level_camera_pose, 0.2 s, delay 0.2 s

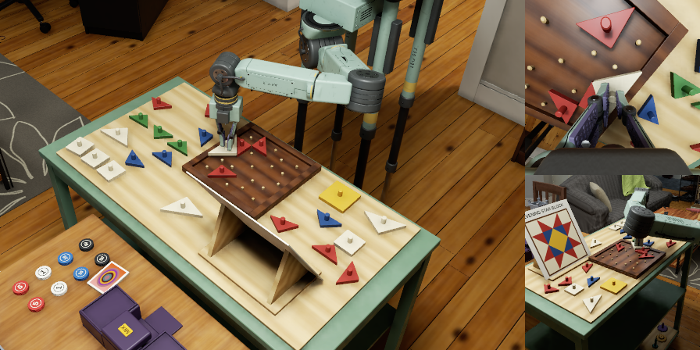R -68 1154 1349, 0 100 0, -98 0 18, 11. Base. Camera 2038, 2 69 72, 100 -3 0
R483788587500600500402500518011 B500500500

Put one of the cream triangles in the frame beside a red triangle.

R483790587500600500402500518007
